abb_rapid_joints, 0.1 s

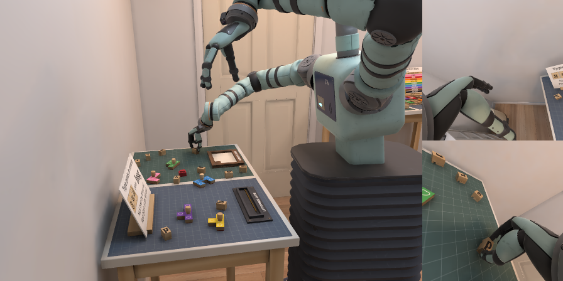R joints 61 64 -69 101 66 -95 131, 544 -324 24, 0 0 -100, 73 -68 0, 12, tips 13 22 104, 13 57 105, 5 36 62. L joints 138 93 -99 116 135 -131 140, 435 351 407, 0 1 -100, -64 -77 -1, 81, tips 13 10 103, 18 -89 104, 3 -90 105. Torso joints 230. Base. Camera 446 1021 497, 2 -95 -31, -100 -1 -4
T_ROB_R: MoveAbsJ [61.1,64.2,-69.4,100.7,66.1,-94.5,130.9], vmax, fine, tool0;
T_ROB_R: g_MoveTo 12.3;
T_ROB_R: Set_thumb [12.7,21.8,104.4];
T_ROB_R: Set_index [12.7,57.4,105.0];
T_ROB_R: Set_middle [5.3,36.1,61.8];
T_ROB_L: MoveAbsJ [138.4,93.0,-98.9,116.0,134.7,-131.3,139.5], vmax, fine, tool0;
T_ROB_L: g_MoveTo 80.6;
T_ROB_L: Set_thumb [12.8,10.4,103.3];
T_ROB_L: Set_index [17.8,-89.1,104.2];
T_ROB_L: Set_middle [3.5,-89.6,105.2];
Set_torso [230.5];
Set_base [0.0,0.0,0.0];

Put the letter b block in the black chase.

T_ROB_R: MoveAbsJ [61.9,65.2,-68.7,102.0,68.0,-96.0,131.0], vmax, fine, tool0;
T_ROB_R: g_MoveTo 0.0;
T_ROB_R: Set_thumb [13.5,33.9,100.7];
T_ROB_R: Set_index [14.6,45.2,101.3];
T_ROB_R: Set_middle [5.3,36.1,59.1];
